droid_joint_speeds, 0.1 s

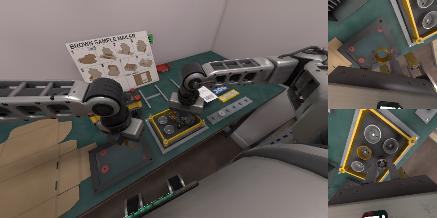R joints 77 60 -89 130 -102 86 -70, 325 -204 80, 0 0 -100, -63 -78 0, 31. L joints 91 19 -99 120 87 -82 63, 301 16 103, 0 0 -100, -62 -78 0, 40. Torso joints 354. Base. Head -23 50. Camera 111 -29 463, 59 -25 -77, -39 -92 0

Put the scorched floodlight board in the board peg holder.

[0.00, 0.79, 0.09, 0.05, 0.12, -0.07, -0.74, 0.74, 0.00, 0.00, 0.00, 0.00, 0.00, 0.00, 0.00, 0.64, 0.000, 0.000, 0.000, 0.00, 0.00, 0.00]
